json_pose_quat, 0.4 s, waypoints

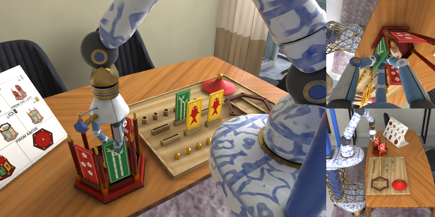R 322 345 925, 0 1 -100, 100 0 0, 0, tips 0 -11 146, 5 5 145, -5 5 145. Base. Camera -162 483 1366, 71 -42 -57, -52 -86 -1
{"arm": {"position": [0.322, 0.345, 0.925], "rotation": [0.002, -0.708, -0.706, -0.002], "gripper": 0.000, "thumb": [0.000, -0.011, 0.146], "index": [0.005, 0.005, 0.145], "middle": [-0.005, 0.005, 0.145]}, "base": [0.000, 0.000, 0.000]}

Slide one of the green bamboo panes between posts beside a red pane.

{"arm": {"position": [0.322, 0.345, 0.914], "rotation": [0.006, -0.709, -0.705, 0.002], "gripper": 0.037, "thumb": [0.000, 0.019, 0.125], "index": [-0.026, -0.015, 0.114], "middle": [0.026, -0.015, 0.113]}}
